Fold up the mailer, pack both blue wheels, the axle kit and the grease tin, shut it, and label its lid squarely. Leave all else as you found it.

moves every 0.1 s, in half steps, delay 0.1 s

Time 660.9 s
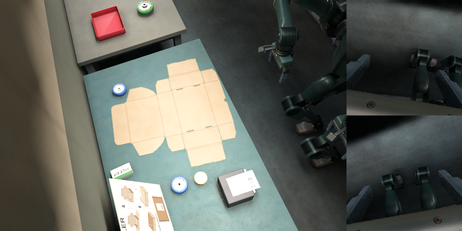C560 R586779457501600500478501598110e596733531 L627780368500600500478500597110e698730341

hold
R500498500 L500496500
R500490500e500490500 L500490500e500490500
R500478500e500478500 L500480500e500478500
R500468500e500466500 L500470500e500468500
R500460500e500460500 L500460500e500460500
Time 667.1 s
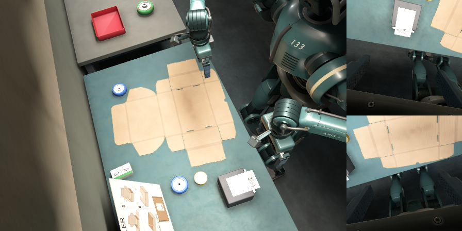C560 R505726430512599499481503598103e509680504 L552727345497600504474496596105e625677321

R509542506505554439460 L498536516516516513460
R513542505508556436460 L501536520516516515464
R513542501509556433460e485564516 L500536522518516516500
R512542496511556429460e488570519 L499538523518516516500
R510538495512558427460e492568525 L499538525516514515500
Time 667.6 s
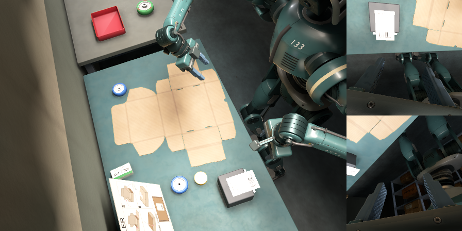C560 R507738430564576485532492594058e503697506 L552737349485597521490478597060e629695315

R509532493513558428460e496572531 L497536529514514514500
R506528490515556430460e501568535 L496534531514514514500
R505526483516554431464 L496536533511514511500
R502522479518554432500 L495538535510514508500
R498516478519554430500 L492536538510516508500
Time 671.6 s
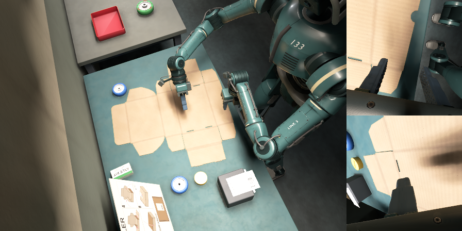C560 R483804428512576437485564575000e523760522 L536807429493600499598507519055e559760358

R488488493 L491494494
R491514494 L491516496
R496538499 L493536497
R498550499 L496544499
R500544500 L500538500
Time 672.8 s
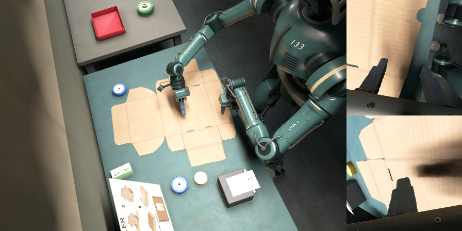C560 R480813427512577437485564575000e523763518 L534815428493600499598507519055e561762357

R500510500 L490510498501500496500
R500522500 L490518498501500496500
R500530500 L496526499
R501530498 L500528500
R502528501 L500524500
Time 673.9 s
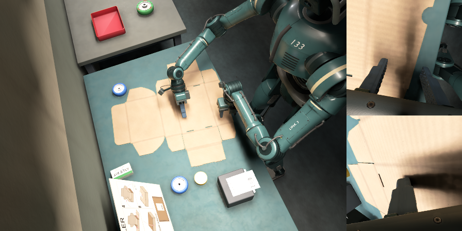C560 R480820427512576436486565575000e525765515 L533823428495600499598505519055e563764358

L498508499
L500508500
hold
hold
R500524500 L496502500499500502500
R500536500 L489502500499500504500
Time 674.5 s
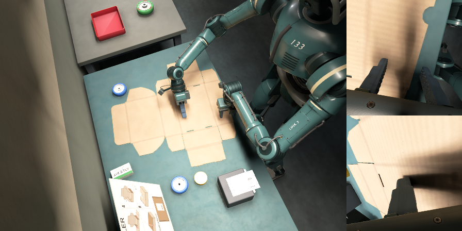C560 R480821427512576436486565575000e525765515 L533823428495600499598505519055e563764358

R504538501 L480502496
R506536502 L474502496501498503500
L478496496
L488490497499500502500
L493484497
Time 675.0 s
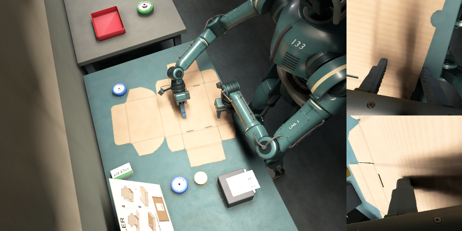C560 R480821427512575435485566574000e525766515 L530823427494600499598506519056e562763359

L491482496
L491482496
L493484497
L502494501500500506500
L516508504498500510500
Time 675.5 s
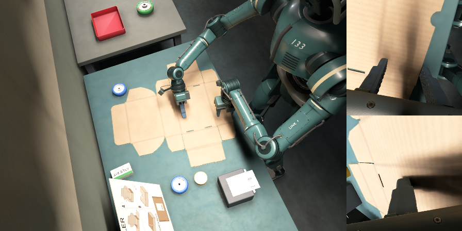C560 R480821427512575435485566574000e525766515 L529818427492600498598508519055e561762358

L514518501
L503522499499500502500
L486518497501500498500
L478508496501500496500
L480492496501500496500
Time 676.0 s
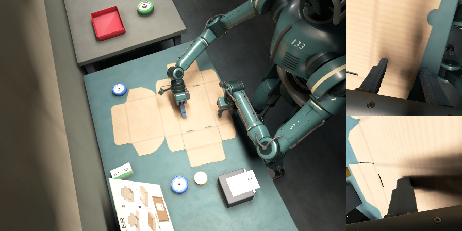C560 R480821427512575435485566574000e525766515 L530822427489599498597511519055e563764358

L486480497501500496500
L488474497500500494500
L488472497
L482470497
L476466495501500498500
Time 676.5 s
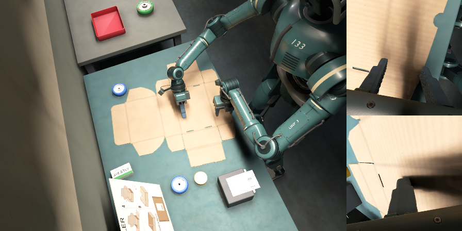C560 R480821427512575435485566574000e525766515 L527816427492600498598508519055e560761358

L472466493e480478496
L469470492
L464476492
L460478493
L456484491499500502500
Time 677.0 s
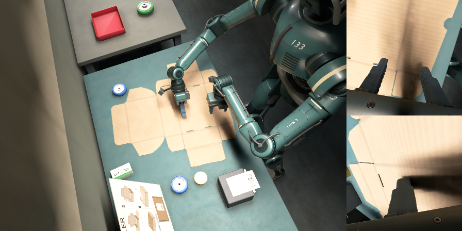C560 R480821427512575435485566574000e525766515 L520808425493600499598507519055e556756358

L452488490499500504500
R506534502 L450494491500500506500
R504534501 L448500490499500508500
R504532501 L451510489499500508500
L456518491499500508500
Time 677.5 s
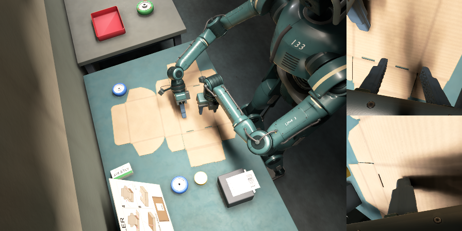C560 R480821427512575435485566574000e525766515 L507805423488599497597513519055e552753359

R502530501 L462524492499500508500
L468528494
L476532495499500502500
L486530497
L510518502501500496500
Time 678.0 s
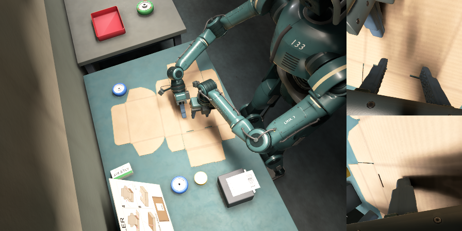C560 R480821427512575435486566574000e525766515 L499813421483598496597517519055e552754362

L534504507501500492500
L544504509502500490500
L542512508503500486500
L535524505502500484500
L524532505503500482500
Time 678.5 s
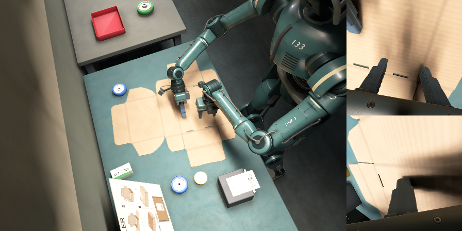C560 R480821427512575435486566574000e525766515 L509814423492600498598509519055e554756361

L514538503504500484500
L506538502504500489500
L500536500
L498530499
L496518499
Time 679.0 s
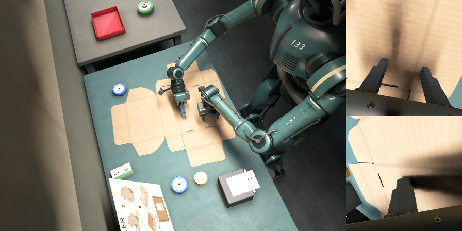C560 R480821427512575435485566574000e525766515 L512823424501600501598499519055e556760363

hold
hold
L528494505499500502500
L558474510498500506500e515500472
L575470512499500508500
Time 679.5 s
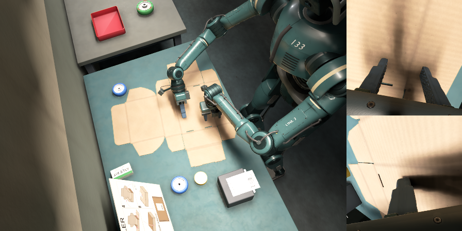C560 R480821427512575435486566574000e525766515 L517822425499600500598501519055e556760362

L577484513499500508500
L560500511498500506500
L536508508
L516516504500500500500
L502524501
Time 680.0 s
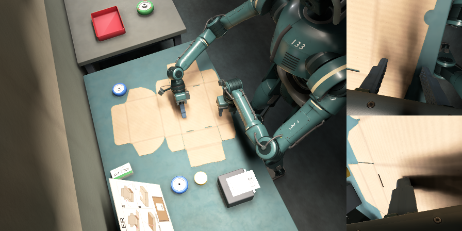C560 R480821427512575435485566574000e525766514 L532819428493600498598507519055e561763358

L496522499
L496516499
L498510499
L498506499
hold
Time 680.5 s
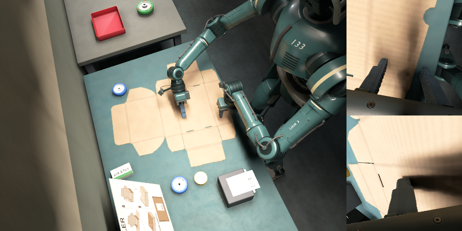C560 R480821427512575435485566574000e525766514 L532823428493600498598507519055e563764358

hold
L490504498
L482504497
R502528501504500500500 L476504495
L478504496
L483504495
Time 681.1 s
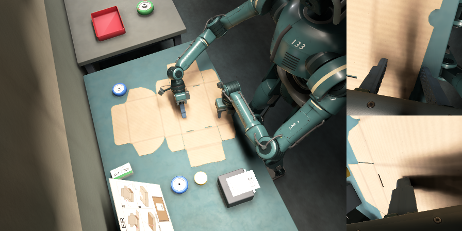C560 R480821427512575435485566574000e525766514 L530823427494600499598506519056e562764359

hold
hold
R502534501 L488498497
R502536501 L488492497
L490484498
R506536502 L488482497
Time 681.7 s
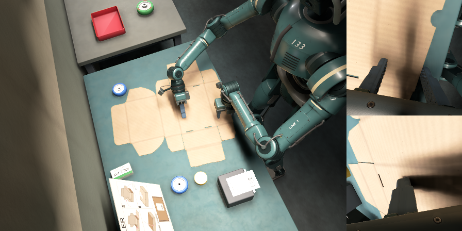C560 R480821427512575435485566574000e525766514 L530823427494600498598506519056e562763359

L488482497
L488482497
L488488497
hold
hold
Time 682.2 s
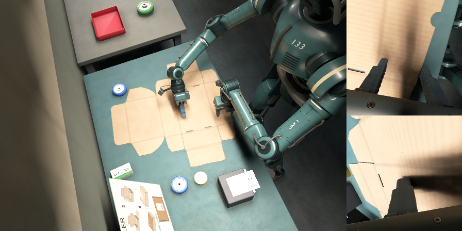C560 R480821427512575435485566574000e525766514 L528818427493600498598507519055e560762358

hold
hold
hold
L496502499
L494502498
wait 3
R506528502 L510500502500500504500
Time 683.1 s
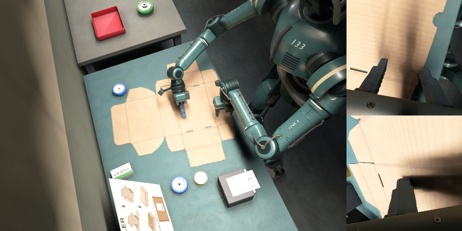C560 R480821427512575435485566574000e525766514 L528818427493600498598507519055e560762358

R507522503 L526498504499500508500
R517520505 L546498508497500512500
R529520507 L558498512496500516500
R538520508 L556500511498500516500
R535520509 L542504508497500512500
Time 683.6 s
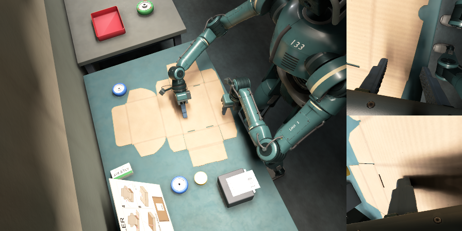C560 R482821427512575435485566574000e526766516 L537817428484599497597517519055e564764357

R537520510 L524510505497500507500
R539520511 L511512504498500506500
R539520511 L504508501
R535522509e509502516
R521530506
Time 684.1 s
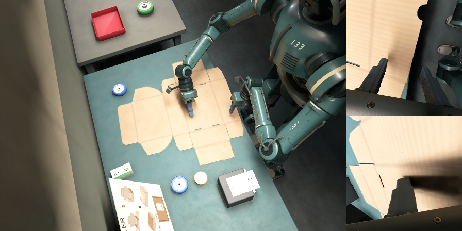C560 R490821428511576435485565574000e530767522 L544819430476597495595524519055e566767358

R509536506
R505536504 L498502499
hold
hold
hold
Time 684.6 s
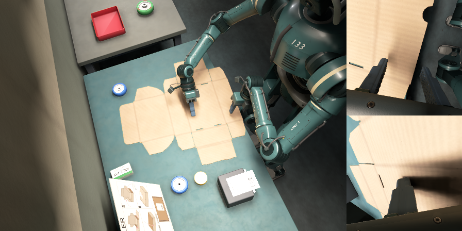C560 R491821428512575435486566573000e530767523 L544819430476597495595524519055e566767358

L496512500501498503500
R505536504 L492522503500496504500e500502504
L489526500
L486522499499500502500
L481514495499500502500
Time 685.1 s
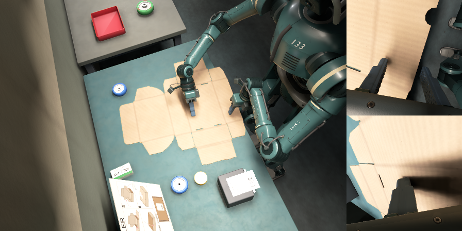C560 R491821428512575435486566573000e530767523 L542824430473596494594527520055e566767358

L478502496
L483492495501500498500
L486486497501500496500
L486480497501500496500
L484476496500500494500
